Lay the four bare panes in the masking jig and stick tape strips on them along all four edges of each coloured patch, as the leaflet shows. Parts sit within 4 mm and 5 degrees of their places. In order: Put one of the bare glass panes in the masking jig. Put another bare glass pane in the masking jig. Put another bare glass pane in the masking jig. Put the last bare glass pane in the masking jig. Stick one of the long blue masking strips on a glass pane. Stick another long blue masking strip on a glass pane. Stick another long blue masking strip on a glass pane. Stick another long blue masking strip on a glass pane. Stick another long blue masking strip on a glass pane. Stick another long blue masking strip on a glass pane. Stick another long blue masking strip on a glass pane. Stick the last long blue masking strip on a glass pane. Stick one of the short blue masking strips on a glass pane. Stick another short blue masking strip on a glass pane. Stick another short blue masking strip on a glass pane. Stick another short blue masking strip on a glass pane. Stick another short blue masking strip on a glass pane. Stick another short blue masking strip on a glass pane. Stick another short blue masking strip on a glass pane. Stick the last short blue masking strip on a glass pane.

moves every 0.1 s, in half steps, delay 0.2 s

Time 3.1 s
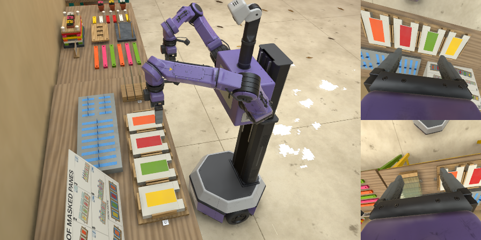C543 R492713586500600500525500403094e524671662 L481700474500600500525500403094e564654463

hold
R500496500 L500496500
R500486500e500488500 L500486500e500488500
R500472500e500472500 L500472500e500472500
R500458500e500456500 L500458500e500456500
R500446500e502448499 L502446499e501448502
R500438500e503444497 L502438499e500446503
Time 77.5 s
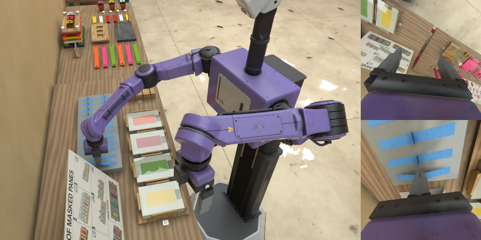C543 R416757457495600499597506523001e468687524 L512660354500600500549500413094e591618379

R546438509
R580466515502500496500e493488560
R608484518
R627496512
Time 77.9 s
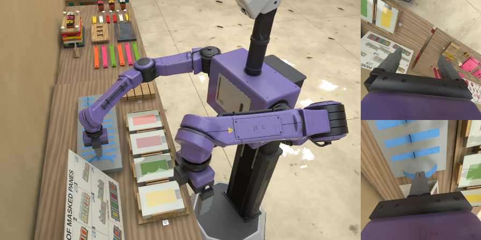C543 R423743458499600499597501523001e466680530 L512660353500600500549500413094e591618379

R635500503e501494551
R636500486e501498523
R635502469
R627500450
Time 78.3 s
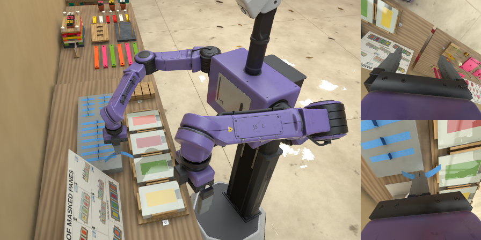C543 R442743459499600499597501523001e466679539 L512660354500600500549500413094e591618379

R617500432e499496442
R606500415e502500418
R595500401e508500400
R582500391e517498388
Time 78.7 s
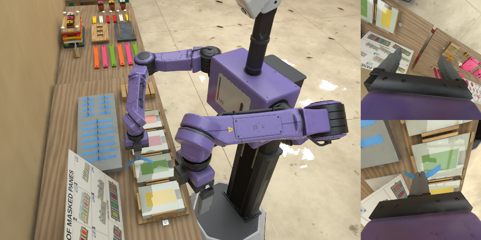C543 R466743448499600500597501523001e466678532 L512660353500600500549500413094e591618379

R571500385e527504382
R561498380e537506379
R557500378e547504381
R552502384e555508387
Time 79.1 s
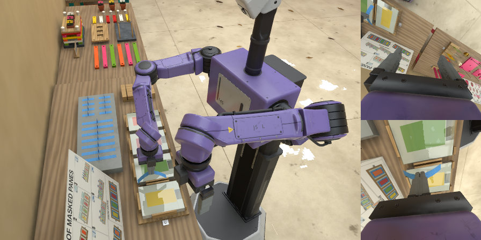C543 R478743431500600501597500523001e468678516 L512660353500600500549500413094e591618379

R546508395
R535528422
R522550451
R508568478
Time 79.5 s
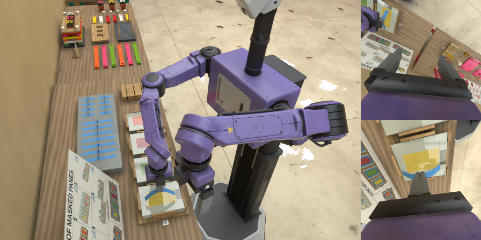C543 R488744409500600501597500523001e480680492 L512660353500600500549500413094e591618379

R499572493e516542492
R497568500e512542498
R498556501
R500534500
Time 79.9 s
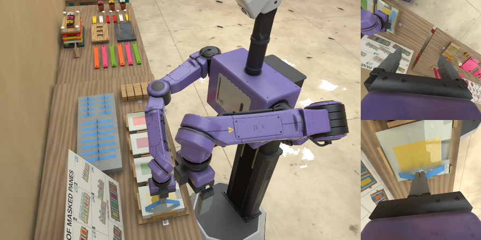C543 R489756407500600500597500523001e484686489 L512660353500600500549500413094e591618379

R500516500
hold
hold
hold
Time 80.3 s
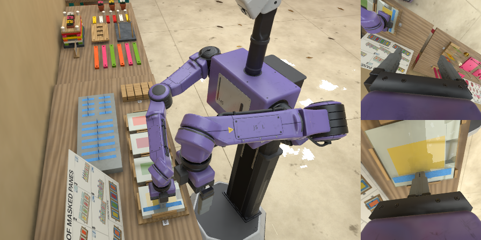C543 R489760406500600500597500523001e485688489 L512660353500600500549500413094e591618379

R500502503
hold
R501504504
R501504502
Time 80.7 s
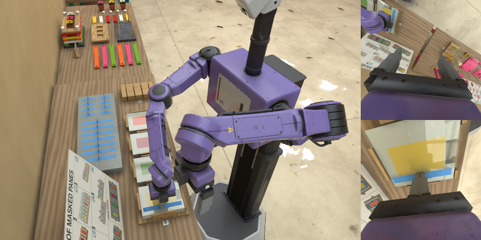C543 R489761407500600500597500523001e485688489 L512660353500600500549500413094e591618379

hold
R500502500500500500512
R500502500
R500504500
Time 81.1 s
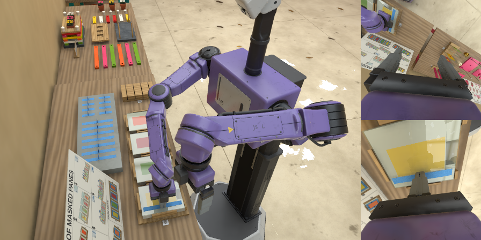C543 R489761407500600500597500523005e485689489 L512660353500600500549500413094e591618379

hold
R500504500
hold
hold
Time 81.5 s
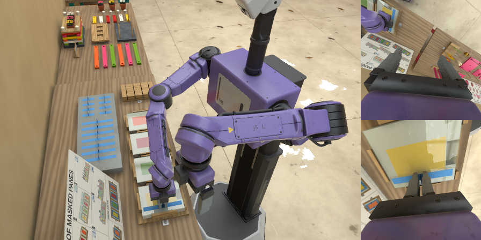C543 R489762407500600500597500523013e485689489 L512660353500600500549500413094e591618379

hold
hold
R500498500500500500487
hold
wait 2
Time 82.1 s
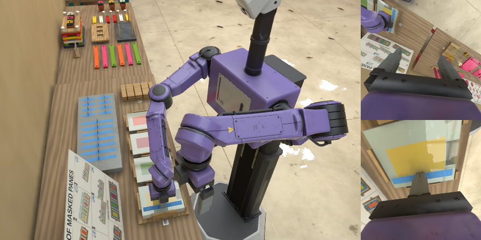C543 R489762407500600500597500523000e485689489 L512660353500600500549500413094e591618379

hold
R501496502
R501494502
hold
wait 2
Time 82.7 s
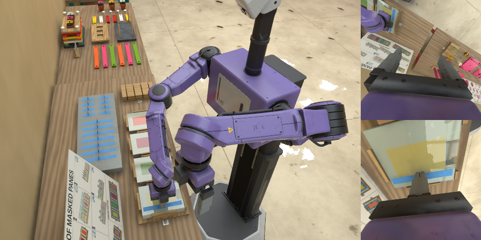C543 R490761407500600500597500523001e485688489 L512660353500600500549500413094e591618379

R500502500
R500504500
R500504500
R500502500500500500517
hold
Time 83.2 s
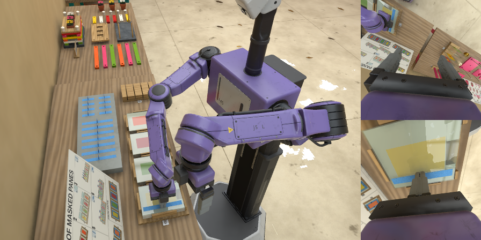C543 R490762407500600500597500523001e485689489 L512660353500600500549500413094e591618379

hold
hold
R500498503
R500480503
R498460504
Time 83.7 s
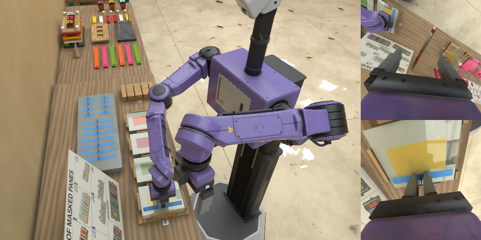C543 R490762407500600500597500523018e485689489 L512660353500600500549500413094e591618379

R490450513e480478517
R479456531e470482533
R460472559e454486561
R444488583e447492580
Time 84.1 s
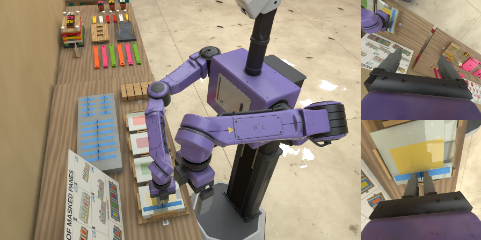C543 R489755408500600500597500523018e482685492 L512660353500600500549500413094e591618379

R432500603502500499500e445498597
R425504611e450498606
R423506615e458500610
R422506613e467498610
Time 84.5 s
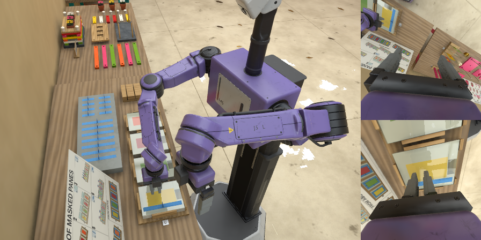C543 R479753422500600499597500523018e472684508 L512660353500600500549500413094e591618379

R420504610e476498603
R414506607e483496599
R406504600e491500590
R400506593e497500578
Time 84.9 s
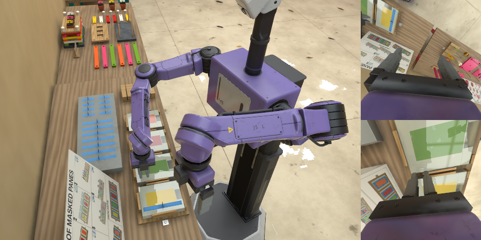C543 R465754442500600499597500523018e467684527 L512660353500600500549500413094e591618379

R391504582e500500560
R385506571e501500538
R378504559e501504517
R375504546e501506494
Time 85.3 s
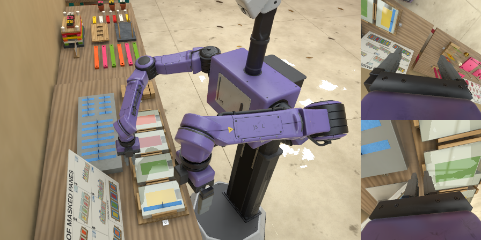C543 R447755458500600500597500523018e467684539 L512660354500600500549500413094e591618379

R376504535e500506474
R381504523e501504457
R404504512e503504453
R431502505e503506456
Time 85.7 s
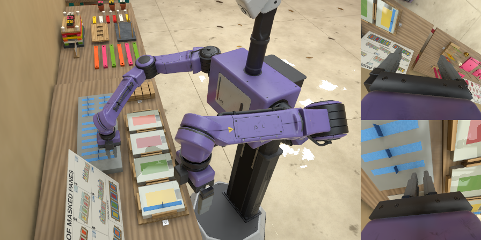C543 R425755466501600500597499523018e467685536 L512660353500600500549500413094e591618379

R464502501
R486500499
hold
hold
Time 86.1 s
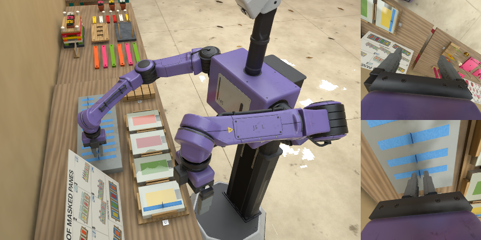C543 R414756467501600500597499523018e467685530 L512660353500600500549500413094e591618379

hold
R499512498
R499526498
R500534500
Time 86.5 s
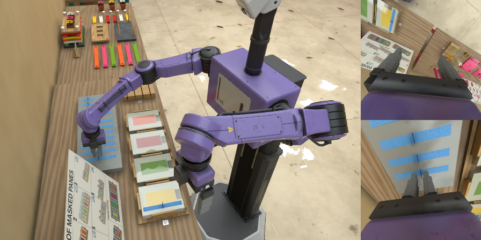C543 R414756467500600500597500523018e467685530 L512660353500600500549500413094e591618379

R500530500
R500520500
R502510499500500500482
hold
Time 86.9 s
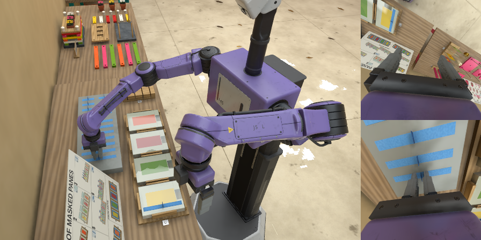C543 R413761467500600500597500523018e468687528 L512660353500600500549500413094e591618379

R500502500
R500500500
R499500498498500501500
R497498500498500507500
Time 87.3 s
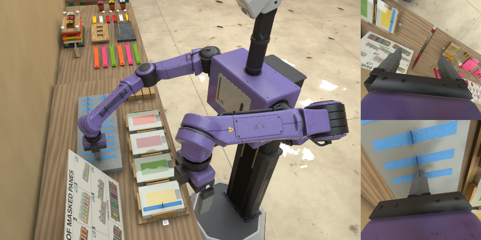C543 R414762467500600500597500523001e468688528 L512660353500600500549500413094e591618379

R500492500496500514500
R500476500
R500452500498500504500
R500428500501500494500e495472507
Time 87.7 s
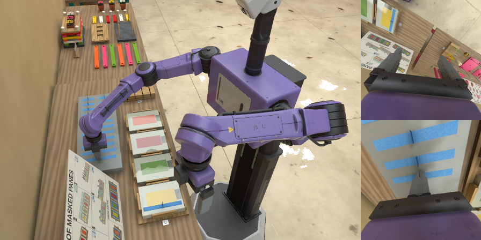C543 R414762467495600499597505523001e467687532 L512660353500600500549500413094e591618379

R504412499502500490500e494470499
R523420499502500490500
R544438500502500493500
R577466499
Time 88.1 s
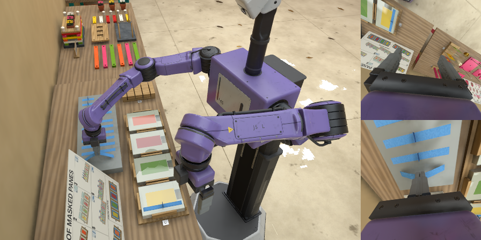C543 R414749467497600499597503523001e466681533 L512660353500600500549500413094e591618379

R603484496
R623496489e503494547
R633500482e504500536
R634500470
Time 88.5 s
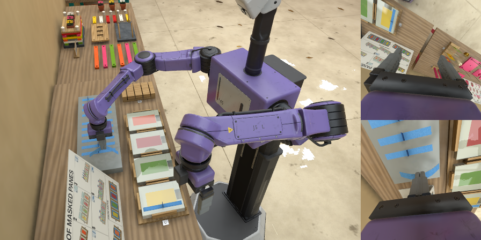C543 R425743466499600499597501523001e466678540 L512660353500600500549500413094e591618379

R632500462
R626500448
R621500439e496498451
R614500424e497500430
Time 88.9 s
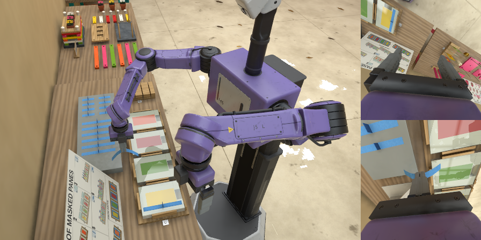C543 R450742461499600499597501523001e466677543 L512660353500600500549500413094e591618379

R605500416e501506416
R595500404e505498402
R585500399e513502393
R574504401e519500397
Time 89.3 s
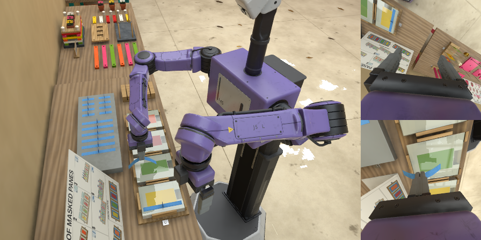C543 R468743450499600500597501523001e466677533 L512660353500600500549500413094e591618379

R558508410e523506408
R539528434e522518430
R524548457e518530456
R510568481e513540479
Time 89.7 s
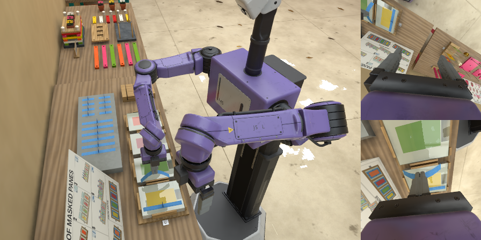C543 R481743433500600500597500523001e469677515 L512660353500600500549500413094e591618379

R503574495e511544491
R498568501
R498554501
R498534501
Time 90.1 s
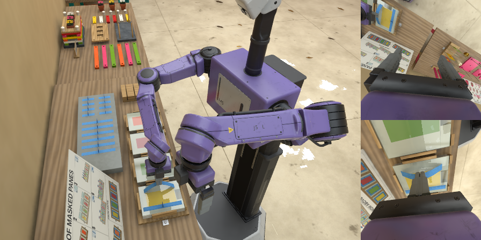C543 R485753427500600500597500523001e472683508 L512660353500600500549500413094e591618379

hold
R500502500
hold
hold
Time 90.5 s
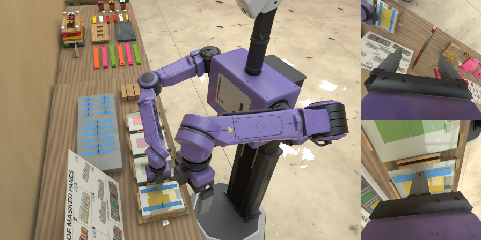C543 R485760427500600500597500523001e473687508 L512660353500600500549500413094e591618379

R500502500
R501504502
hold
R501504502
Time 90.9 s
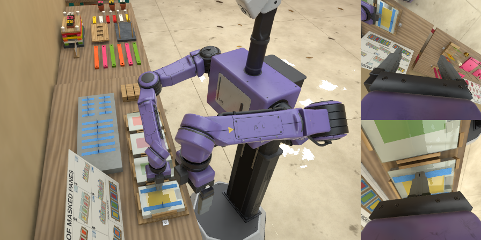C543 R485760427500600500597500523001e473687508 L512660353500600500549500413094e591618379

hold
R501502502502500499512
R500502500
R500504500
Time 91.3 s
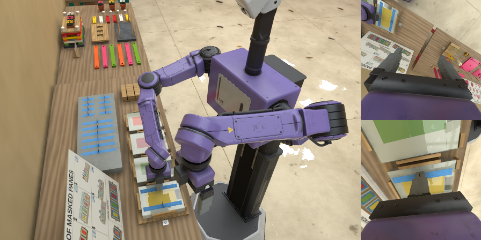C543 R485761427500600500597501523001e473687508 L512660353500600500549500413094e591618379

hold
R500504500
hold
R500504500
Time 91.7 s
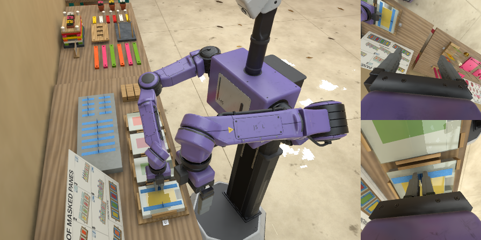C543 R485762427500600500597500523013e473687508 L512660353500600500549500413094e591618379

hold
hold
R500500500
R500498500500500500488
hold
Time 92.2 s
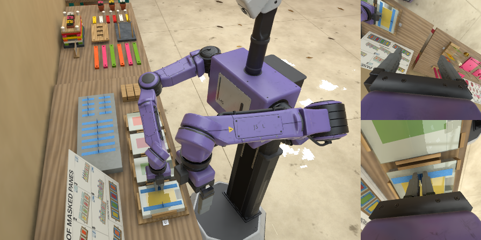C543 R485762427500600500597500523013e473687508 L512660354500600500549500413094e591618379

hold
hold
hold
R500496500
R500494500
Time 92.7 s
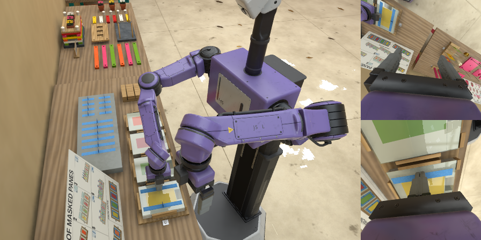C543 R485762427500600500597500523001e473687508 L512660353500600500549500413094e591618379

hold
hold
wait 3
R500500500
R501504502
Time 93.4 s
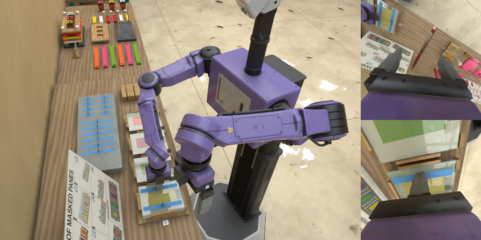C543 R485761427500600500597500523001e473687508 L512660353500600500549500413094e591618379

hold
R501502502500500500517
R500500500
hold
hold
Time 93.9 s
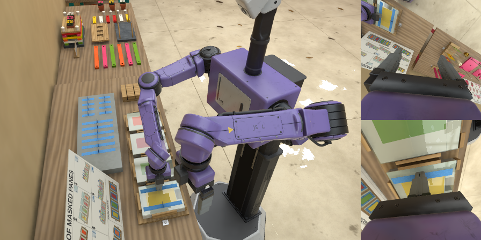C543 R485762427500600500597500523009e473687508 L512660353500600500549500413094e591618379

R500498500
R498480501e497496505
R498460504e494488508
R489450515
R476454528
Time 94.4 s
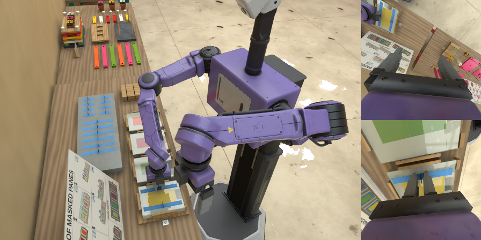C543 R485760427500600500597500523018e472686508 L512660353500600500549500413094e591618379

R452472552
R433488573e477492579
R417502591e478500596
R408506596e484504596
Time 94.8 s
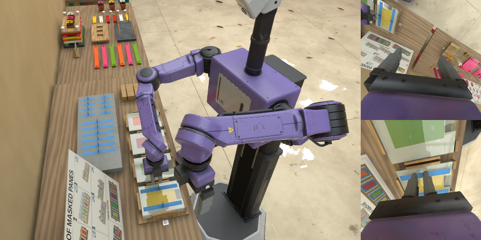C543 R481753431500600500597500523018e470683513 L512660353500600500549500413094e591618379

R403506596e489500594
R399504591e495498582
R397504585500500500500e500498575
R393504581e502500563
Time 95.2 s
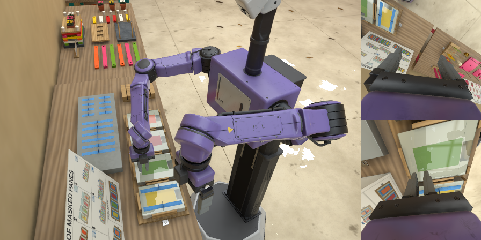C543 R465754447500600500597500523018e467683530 L512660354500600500549500413094e591618379

R388506574e504502549
R382506571e503504532
R379506564e501504514
R376504558e500504500
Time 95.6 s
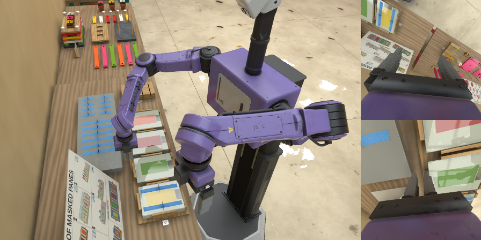C543 R444755464500600500597500523018e467683543 L512660353500600500549500413094e591618379

R380504549e500504487
R388504543e497508471
R409502531
R434502521
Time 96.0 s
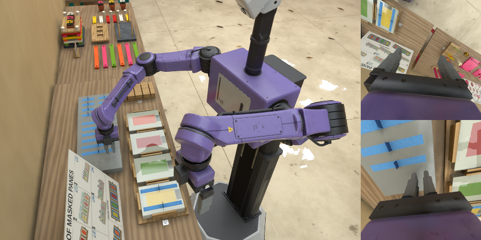C543 R422755474501600500597499523018e467684542 L512660353500600500549500413094e591618379

R465500508
R486500501
hold
hold
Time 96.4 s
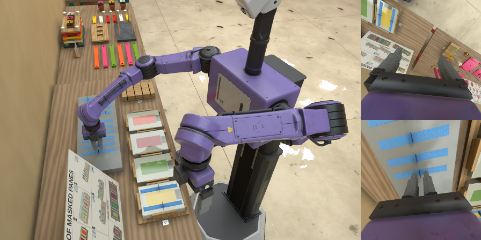C543 R411756477501600500597499523018e467684538 L512660353500600500549500413094e591618379

hold
R500512500
R500526500
R500534500
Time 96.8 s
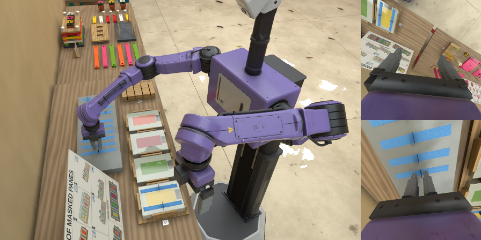C543 R411756477500600500597500523018e467684538 L512660353500600500549500413094e591618379

R499532498
R500520500
R502510499500500500482
hold
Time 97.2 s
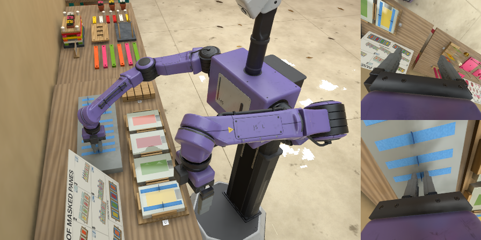C543 R411761477500600500597500523018e467687536 L512660353500600500549500413094e591618379

R500502500
hold
R498500501
R498498501499500508500
R498492501499500514500
